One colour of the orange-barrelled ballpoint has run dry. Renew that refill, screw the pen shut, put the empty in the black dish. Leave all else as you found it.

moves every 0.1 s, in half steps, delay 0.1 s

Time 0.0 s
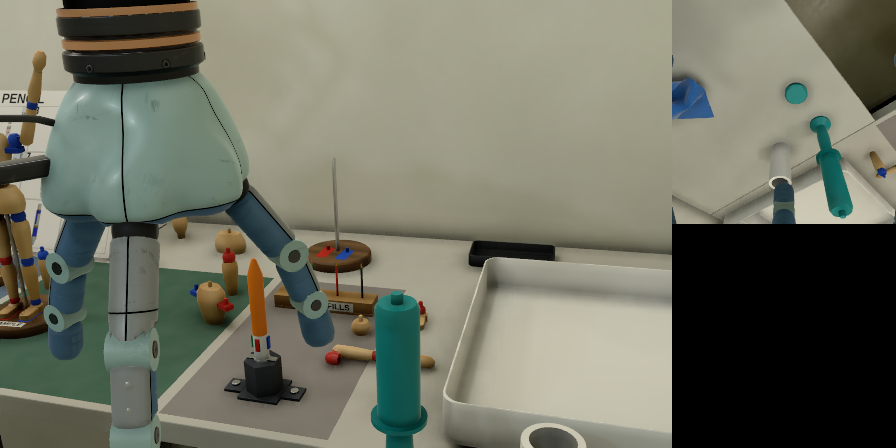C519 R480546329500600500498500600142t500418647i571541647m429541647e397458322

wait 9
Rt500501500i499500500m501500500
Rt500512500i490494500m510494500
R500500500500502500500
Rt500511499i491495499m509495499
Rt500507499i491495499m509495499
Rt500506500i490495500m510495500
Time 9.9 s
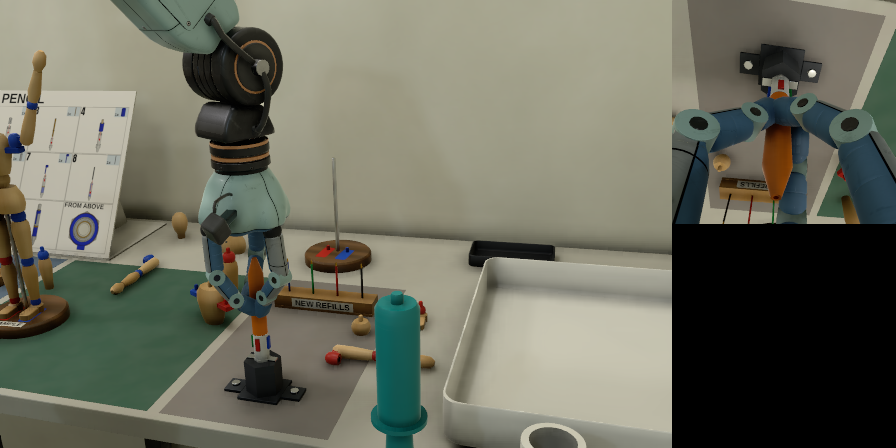C519 R476581422500600499412500548005t500489646i505494643m496513642e430461379

R504500517503394500500i474492479m513483487
R501500517503394500500t500517490i481497487m506486493
R499500514503402500500t500503496i496506497m493492502
R496498511500436500500t500492501i509515504m482497508
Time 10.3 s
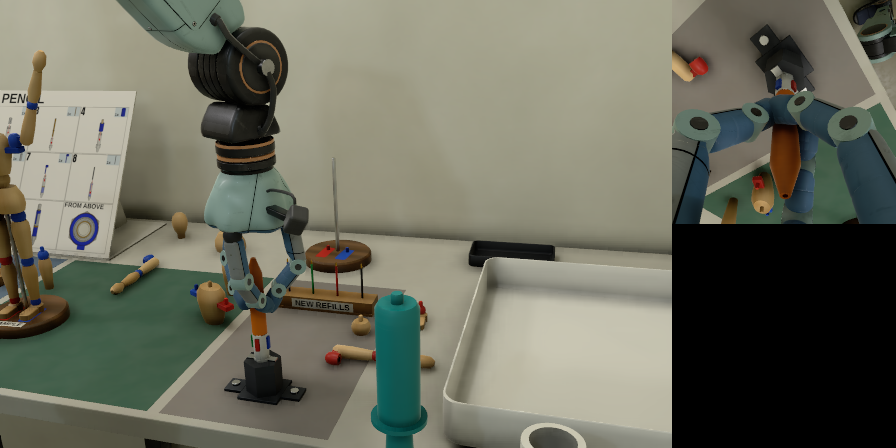C519 R478582423500600500402500481007t500490646i506492643m504514638e431461379

R495498509500476500500t500490502i512517505m479497509
Rt500490502i511517505m479496508
Rt500496501i506513502m485497504
R498502501500510500500i502510501m496497501
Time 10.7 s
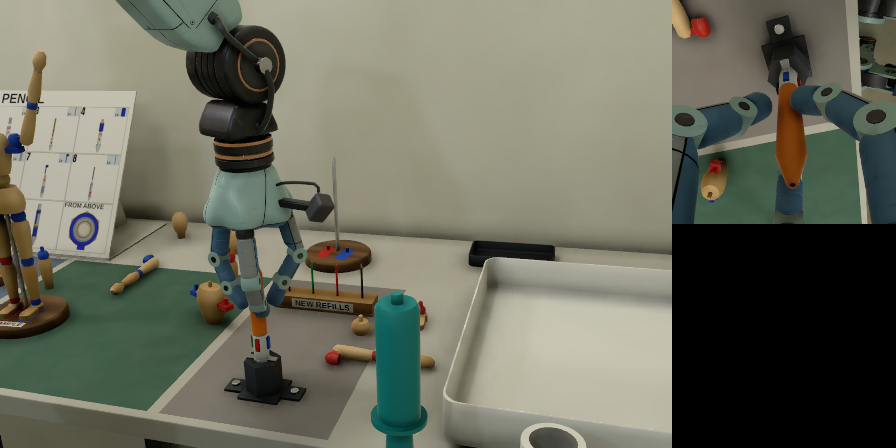C519 R477581425500600500412500453022t500481647i519506647m485512647e431461380

R500500500500550500500t500501500i499503500m501498499
R498500501500592500500i497498499
R498500501501614502500i496496499m503500499
R497500500501618502500
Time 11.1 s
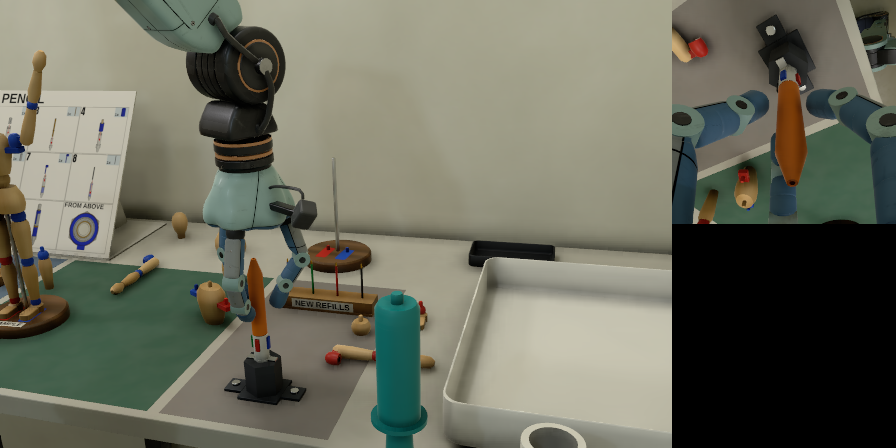C519 R477581425500600500401500487027t500480647i520513647m482510647e431461380

R497500500500618500500
R498500501500618500500
R498500501500618500500i500499500
R500500500498618501500
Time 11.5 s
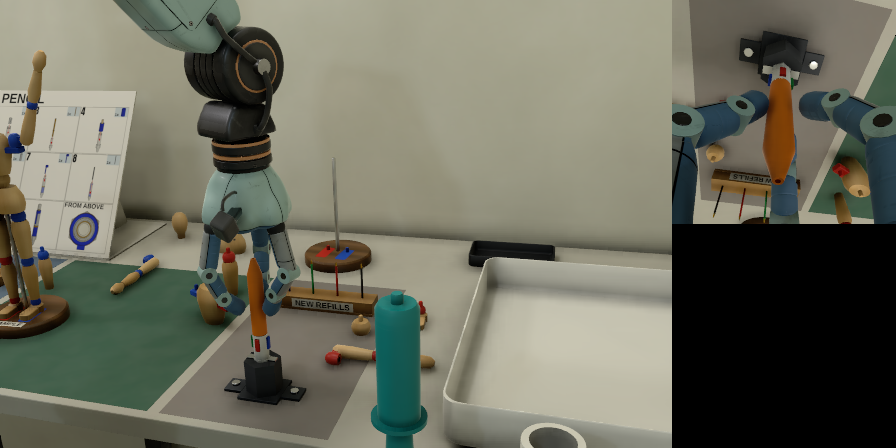C519 R477581425500600501426500568024t500480647i517510647m483510647e431461379

R499500498498618501500t500502499
R500500500500618500500
R500500500500618500500
R500500500500618500500t500502499
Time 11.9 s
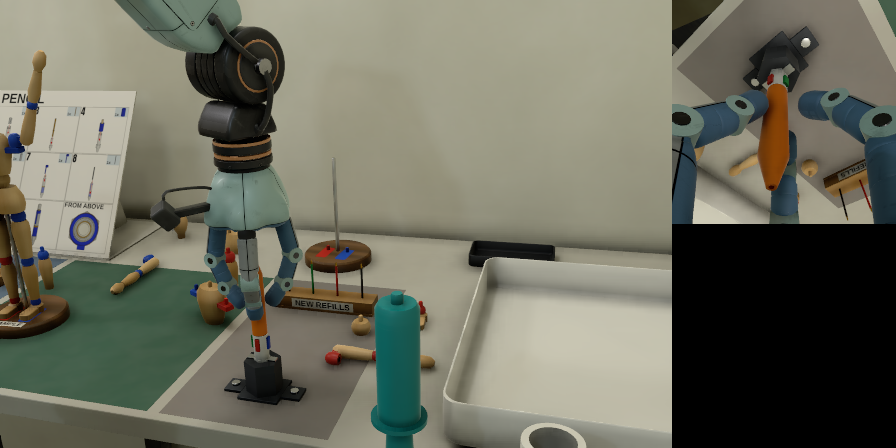C519 R477581425500600500517500599023t500480647i517510647m483510647e431461380

R500500500500616500500
R500500500500618500500
R500500500500616500500t500499501
R500500500500616500500
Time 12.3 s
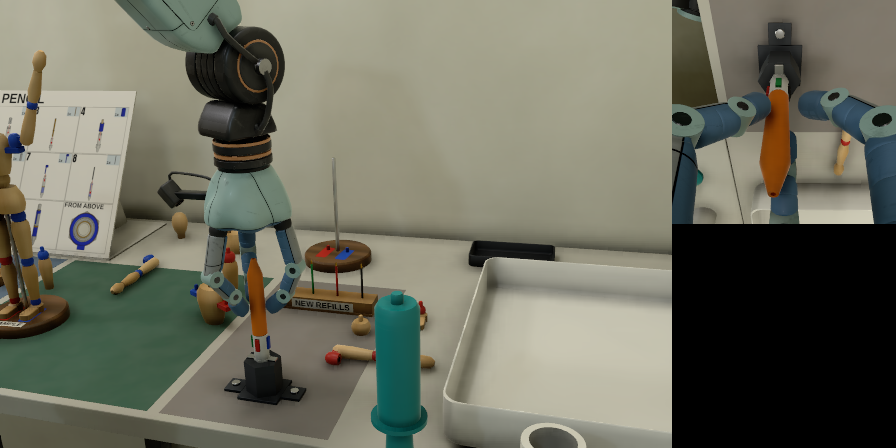C519 R477581425500600500581500559022t500481646i517510647m483510647e431461380

R500500500500616500500
R500502500500616500500m500498500
R498502501500618500500
R498500501500618500500m500497499
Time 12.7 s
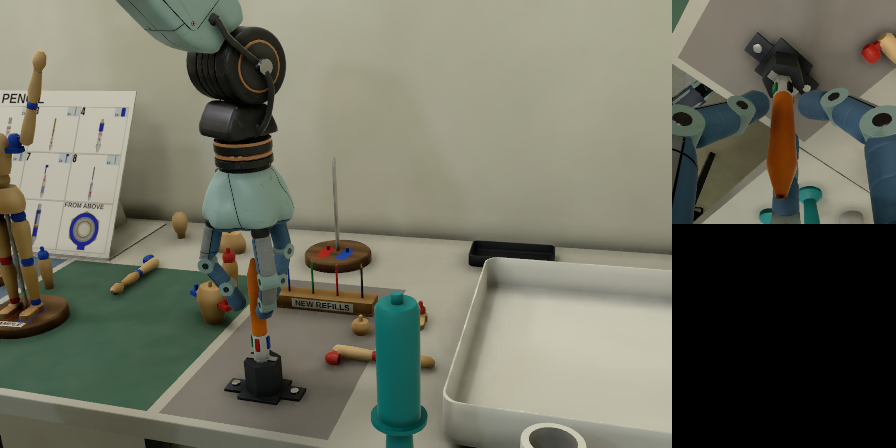C519 R477581425499600500597501477024t500480647i517510647m483512647e431461380

R498500501500616500500m500496499
R500500500500616500500m501497499
R500500500499616498500m501499500
R500500500499618498500t500506500i496498500m505498500
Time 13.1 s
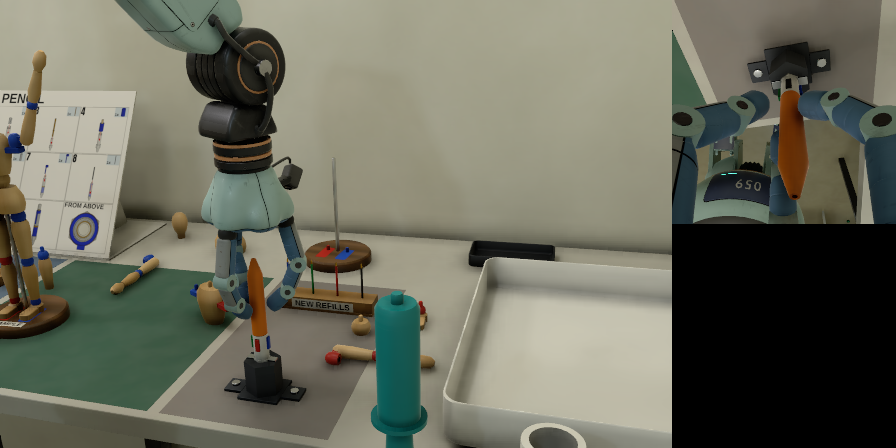C519 R477582425499600500544501410023t500480647i517510647m483509646e431461380

R500500500500616500500
R500500500500610500500t500506500i499500500m505498500
R499500498500568500500t500506499i499501499m505498500
Rt500506499m505498500
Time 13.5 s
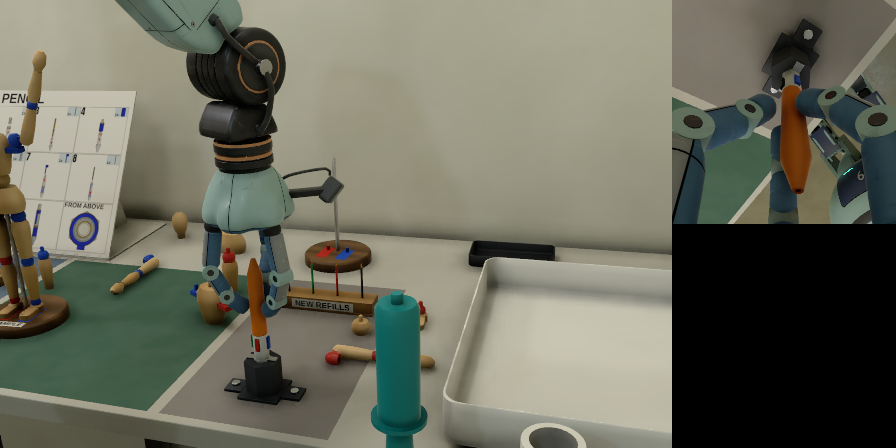C519 R477581425500600500455500411015t500486647i518508648m487507647e431461380

Rt500506500m505498500
R498500501500500500500t500503500m500500499
Rt500505497i489496496m509496495
Rt500511493i480491490m516491489
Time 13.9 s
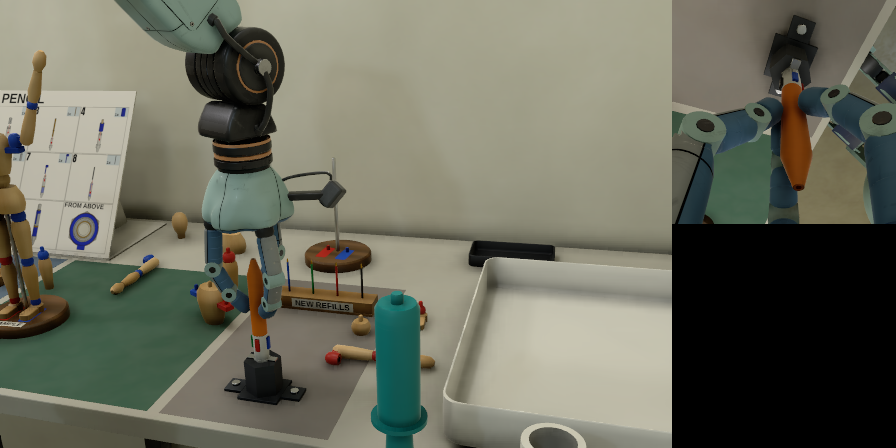C519 R477581425500600500451500413011t500491647i519508647m490505647e431461380

R499500498500492500500t500515490i475488485m522488485
R499500498500452500500
R499500498500408500500m520492487
R499498498500386500500i476489486m519494488
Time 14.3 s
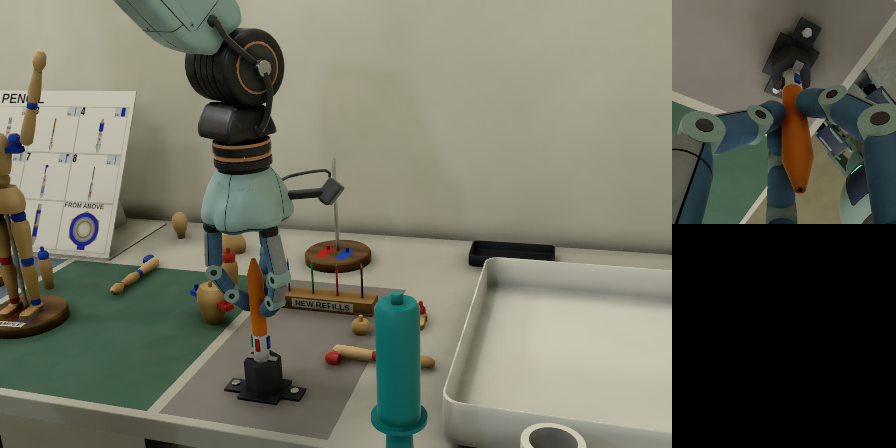C519 R477582425500600500474500404006t500493645i517508646m492501645e431461380

R502498499500384500500m520495488
R503498500500382500500i478486486m521496488
R503498500500382500500
R503498500500382500500i481483487m522499488
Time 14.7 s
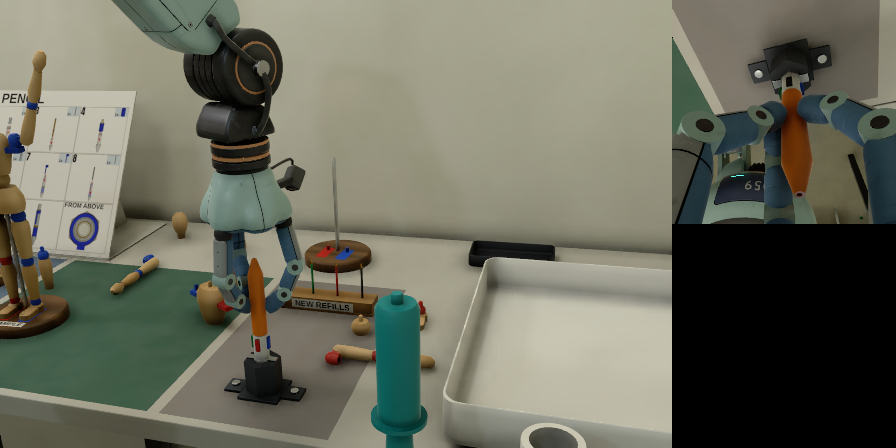C519 R476582425500600500557500418006t500494645i514510646m491499645e431461380

R503498500500384500500m523502488
R506498501502382499500
R507498502502382499500
R510496502500380500500t500512493i487497493m519497489
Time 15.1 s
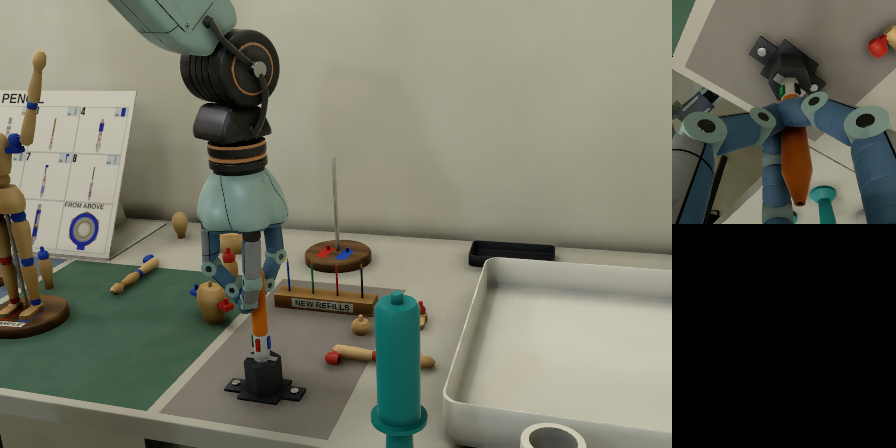C519 R475582424500600500600500501000t500496644i507498641m493495643e430461380

R511496504500380500500
R512496506502382499500
R511496507502382499500
R510496510502382499500i488498493
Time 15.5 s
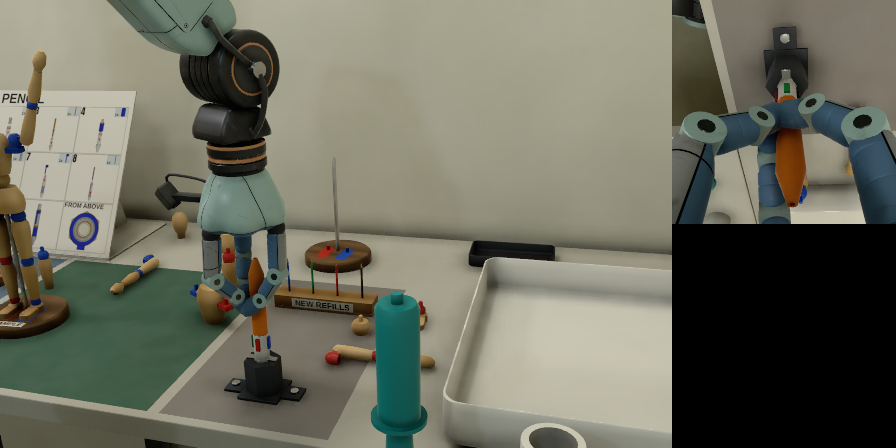C519 R475582423499600500571501571000t500495644i506498641m493492642e430461379

R510496512502384499500m520501490
R510496515502384499500t500514492
R510496518502382499500
R508496519502382499500
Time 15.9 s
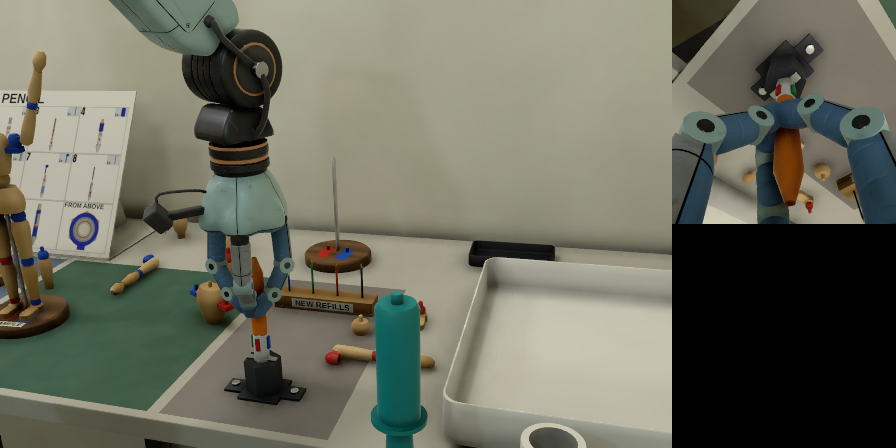C519 R476582422499600500490500600001t500494645i506498641m493491642e430461379

R504498520502384499500
R502498522502384499500
R498498523502382499500
R494498521503382500500i487500493m520502489
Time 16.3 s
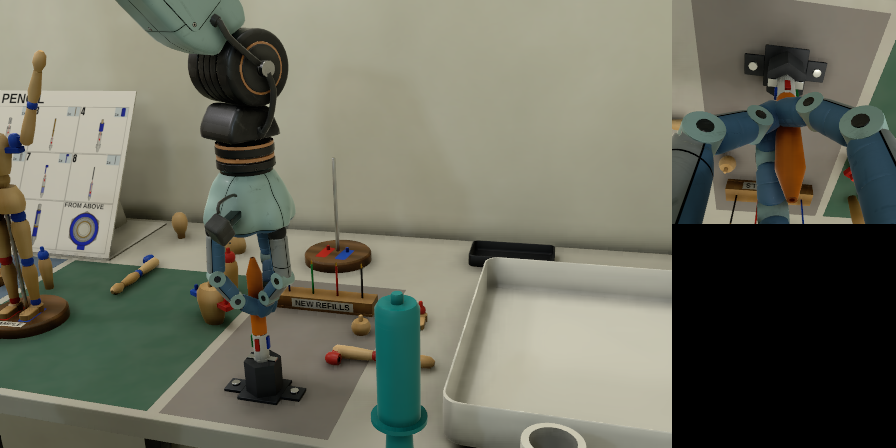C519 R478582423500600499412500547001t500493645i507496641m494492643e431461379

R490498516503382500500i488500493m518499489
R486498511500384500500t500509494i492504497m512501493
R485500507500392500500t500497498i501510502m500508499
R487500503501432502500t500489501i508515506m491513503
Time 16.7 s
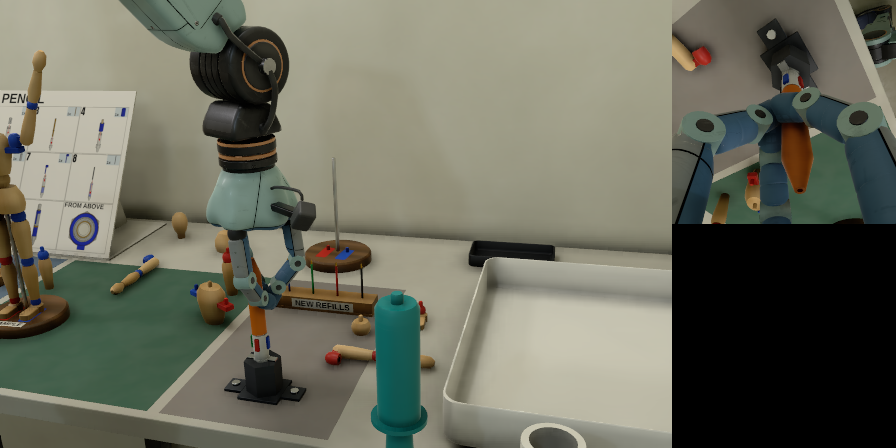C519 R478581425500600500404500474003t500492646i509493641m492494643e431461380

R490498500500474500500t500489501i509517506m491513503
Ri508519506m493510503
Ri503518503m497506501
R498502501i500512501
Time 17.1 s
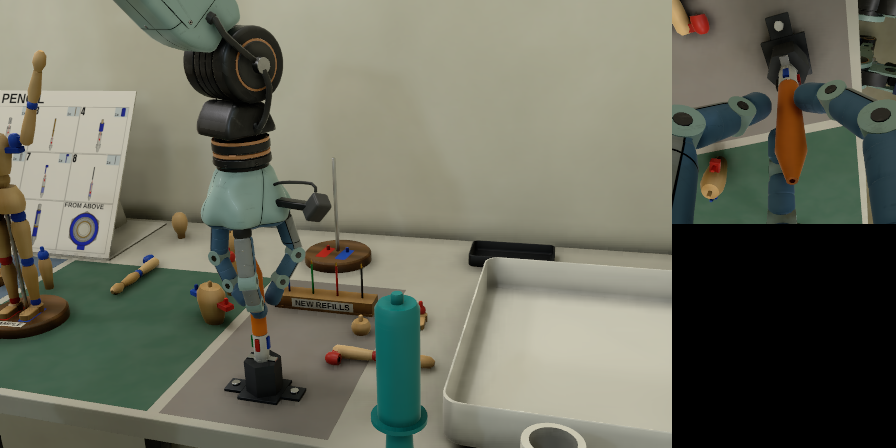C519 R476581425500600500411500454024t500481646i520510647m483508646e430461379

Ri498502500
R500500500501508502500i497497499
R500500500501548502500i497495499
R502500499500594500500
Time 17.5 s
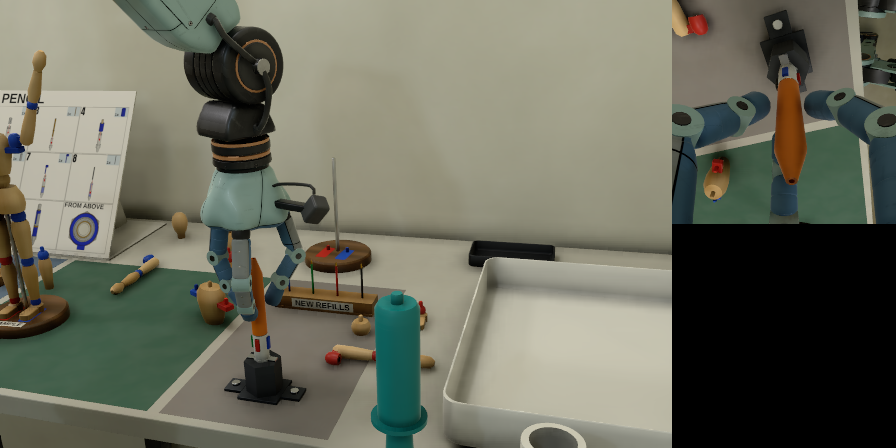C519 R476581425500600501408500460024t500481646i518512647m484510646e430461379

R502500499500612500500
R500500500500616500500
R500500500498618501500
R500500500498618501500
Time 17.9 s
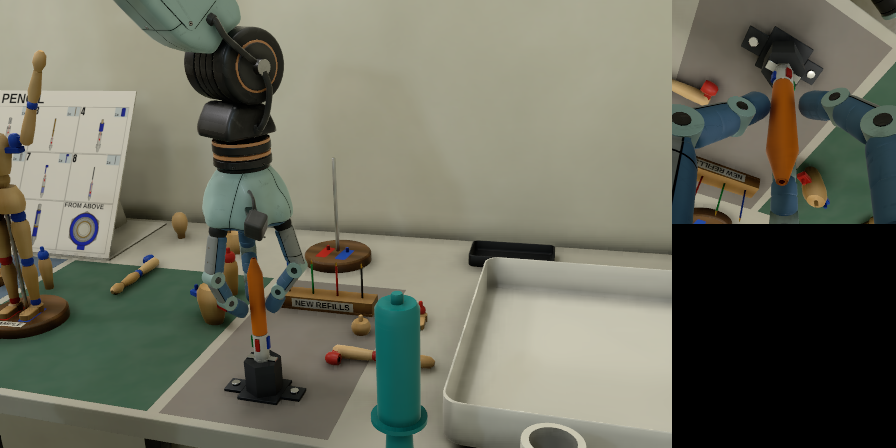C519 R477581425500600501409500541023t500481646i517510647m484510646e430461379

R500500500500616500500
R500500500500616500500
R500500500500618500500
R498500501500616500500t500501500
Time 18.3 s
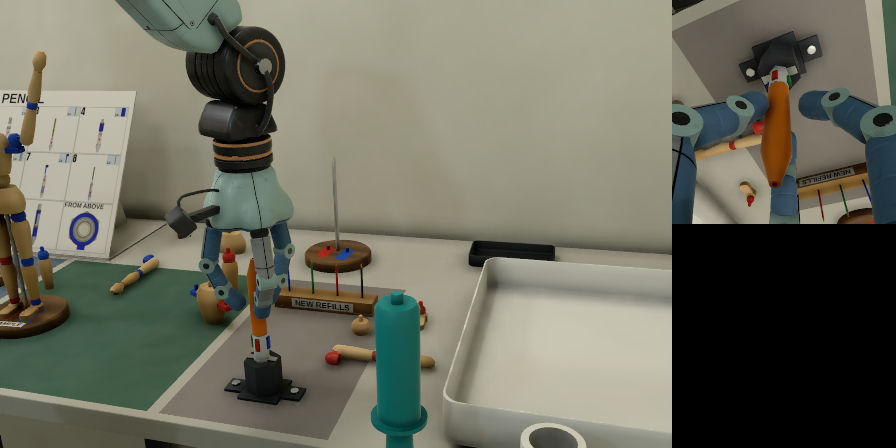C519 R477581425500600500473500596023t500480647i517510647m484510646e431461380

R498500501500618500500
R500500500500618500500
R500500500500618500500
R500500500500618500500
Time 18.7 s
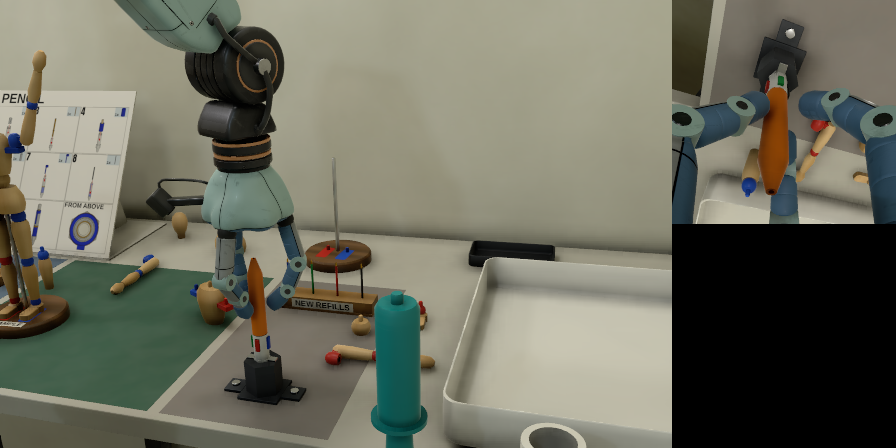C519 R477581425500600500566500575023t500481647i517510647m484510646e431461380

R500500500500618500500
R500500500500618500500
R500500500500616500500
R500500500500616500500m500498500
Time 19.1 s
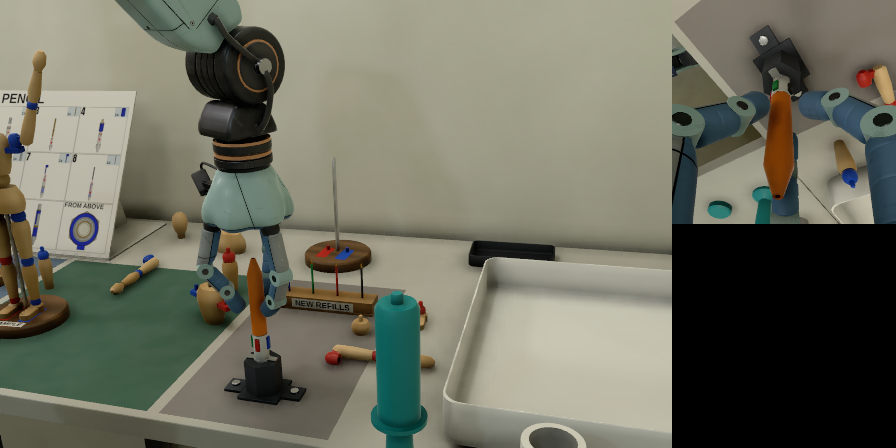C519 R477581425500600500600500509023t500481647i517510647m483511647e431461380

R500500500500618500500
R500500500500616500500m500497500
R500500500500616500500
R500500500500618500500m501497499
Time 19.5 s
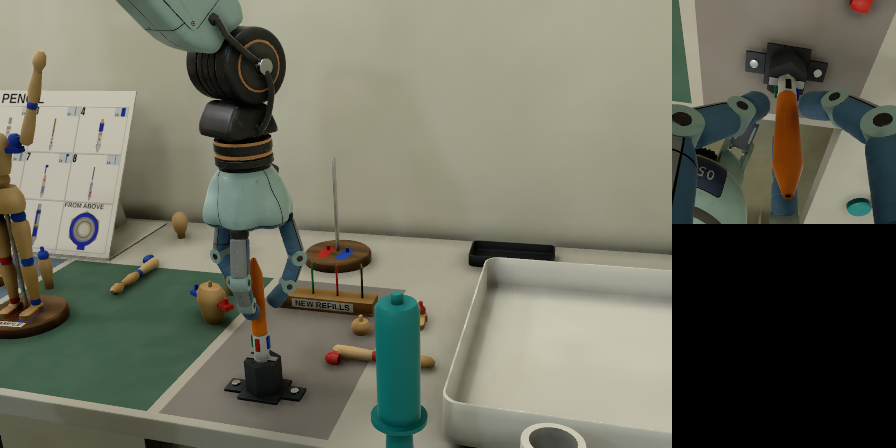C519 R477581425499600500562500422023t500481647i517510647m482510647e431461380

R498500501500616500500m501499500
R498500501500616500500t500505500i496497500m505498500
R500500500500616500500
R500500500500610500500t500505500i499500500m505498500
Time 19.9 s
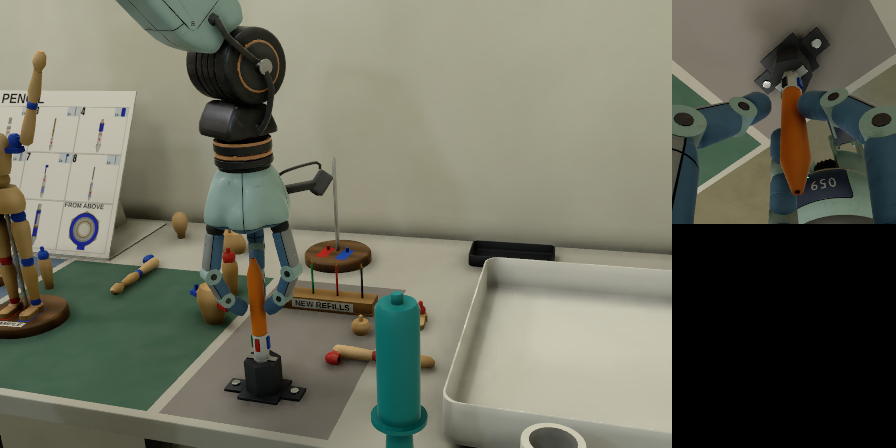C519 R477581425499600500491500400019t500483647i517509647m485508647e431461380

R499500498500568500500t500505500i500502500m505497500
R497500500500526500500t500505500m505497500
Rt500505500m505497499
Rt500505500i498501499m501500499
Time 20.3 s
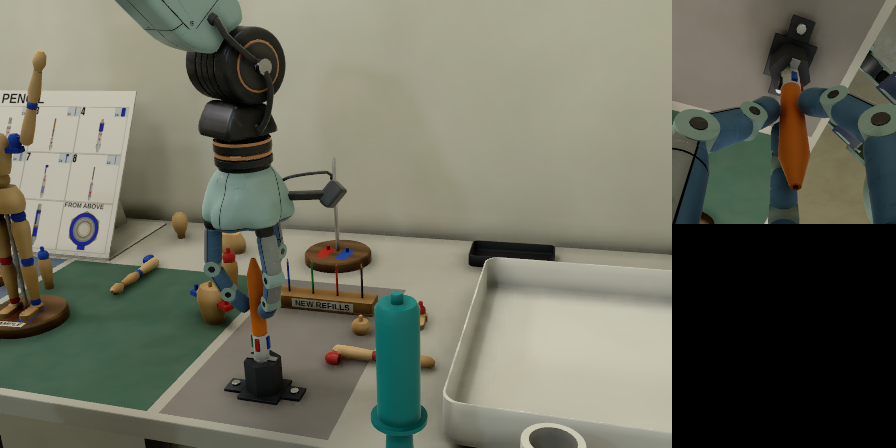C519 R477581425500600501451500413013t500489647i519509648m489506648e431461379

R500500500500492500500t500501499i496499498m503499498
R500500500500452500500t500506496i487494494m511494494
R500500500500408500500t500512492i480490489m519489488
R500500500500388500500t500516490i476487486m524487484
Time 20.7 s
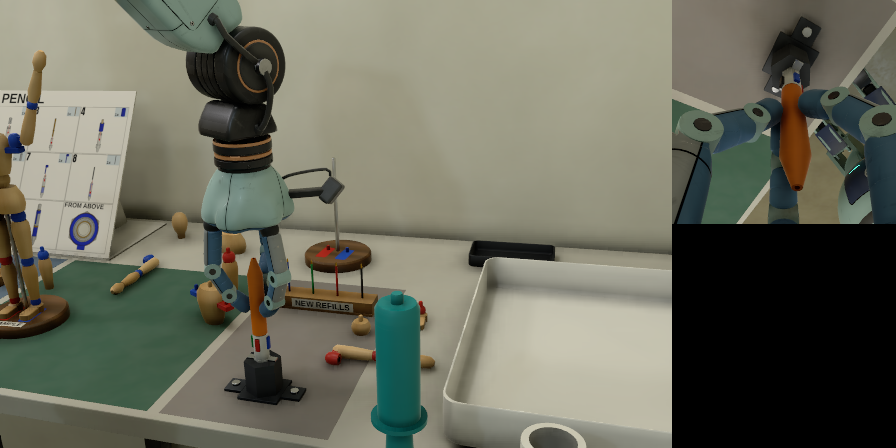C519 R477581425499600500485500401009t500491646i517510647m490504647e431461380

R500500500500384500500t500515491i478486486m524489484
R503498500502384499500m524492485
R503498500502384499500i481483487m524496486
R503498500500382500500i484480488m525498486
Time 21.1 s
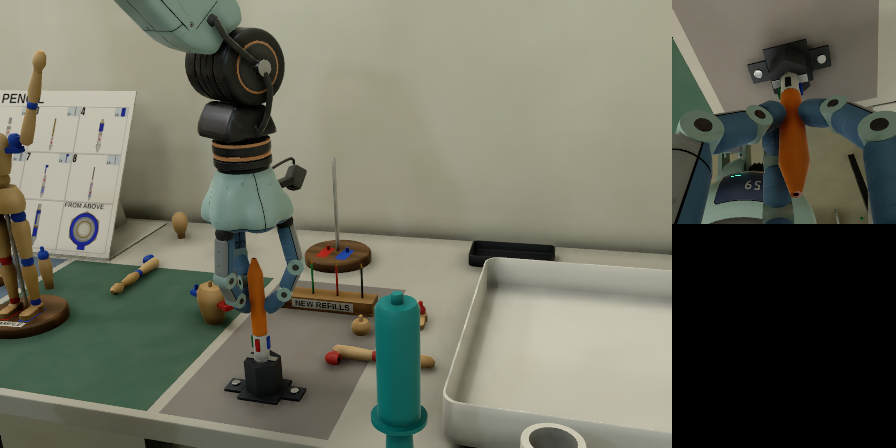C519 R476582425499600500557501418007t500493645i512513646m490498645e431461380

R504498502500382500500i486479488m526500486
R504498502502382499500i487478488m527501486
R505498503502384499500t499514492m528503486
R505498506502384499500
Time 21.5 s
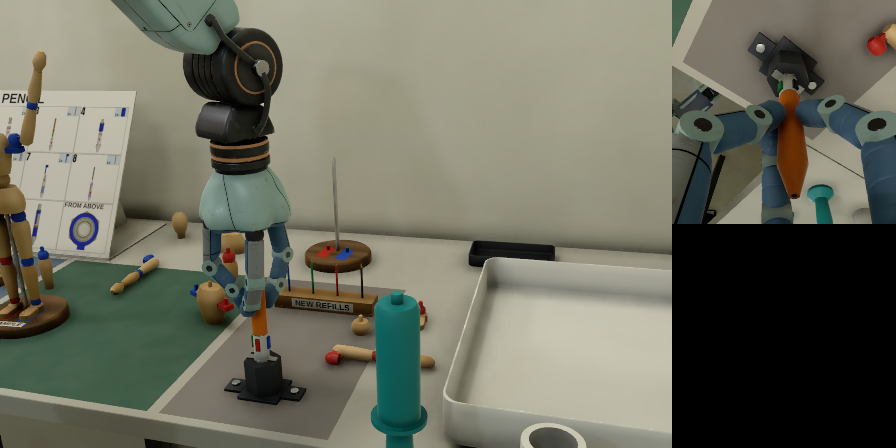C519 R476582424500600500600500492007t500492645i512511646m489497645e430461379

R506498508502384499500t499515492i488479488m528504486
R505498509502382499500t499515491i488478487m529505485
R504498512502382499500t499515491m529506485
R504498512502382499500i481491488m524495485
